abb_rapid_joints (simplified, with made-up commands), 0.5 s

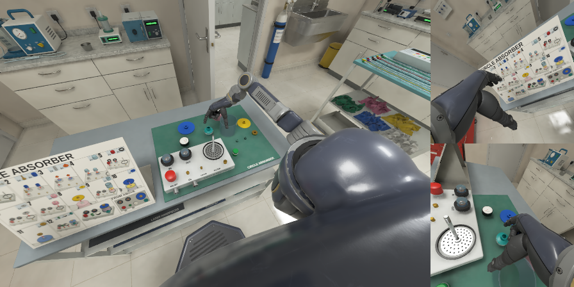R joints 60 63 -69 68 94 -80 -36, 522 -288 114, -23 24 -95, 73 68 0, 69, tips 15 -10 124, 15 103 124, 6 44 74, -10 40 66, -21 39 60. L joints -91 -67 146 124 83 -114 16, 319 370 309, 0 0 -100, -100 0 0, 96, tips 15 12 123, 21 -106 124, 4 -106 125, -13 -107 122, -28 -104 102. Torso joints 558. Base. Head -30 54. Camera 96 -37 630, 51 -30 -81, -50 -86 0
T_ROB_R: MoveAbsJ [59.7,63.2,-69.0,68.1,94.2,-80.0,-36.2], v10, fine, tool0;
T_ROB_R: g_MoveTo 68.5;
T_ROB_R: Set_thumb [15.3,-10.2,123.6];
T_ROB_R: Set_index [14.9,103.0,124.0];
T_ROB_R: Set_middle [6.2,43.7,74.0];
T_ROB_R: Set_ring [-10.0,40.0,65.9];
T_ROB_R: Set_little [-21.5,38.9,59.6];
T_ROB_L: MoveAbsJ [-90.7,-66.5,145.8,124.2,82.6,-113.7,15.9], v10, fine, tool0;
T_ROB_L: g_MoveTo 96.0;
T_ROB_L: Set_thumb [15.0,12.0,123.1];
T_ROB_L: Set_index [21.1,-105.7,124.2];
T_ROB_L: Set_middle [4.0,-106.2,125.3];
T_ROB_L: Set_ring [-12.5,-106.9,121.5];
T_ROB_L: Set_little [-28.1,-104.4,102.2];
Set_torso [558.1];
Set_base [0.0,0.0,0.0];
Set_head [-30.3,53.9];

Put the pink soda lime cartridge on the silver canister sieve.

T_ROB_R: MoveAbsJ [53.9,67.8,-66.2,55.5,90.0,-72.2,-33.7], v200, fine, tool0;
T_ROB_R: Set_thumb [15.6,-10.2,123.6];
T_ROB_R: Set_index [14.9,103.1,124.0];
T_ROB_R: Set_middle [6.2,43.9,73.6];
T_ROB_R: Set_ring [-10.0,39.9,65.9];
T_ROB_R: Set_little [-20.6,39.0,59.5];
T_ROB_L: MoveAbsJ [-90.7,-66.6,145.9,124.2,82.7,-113.8,16.0], v10, fine, tool0;
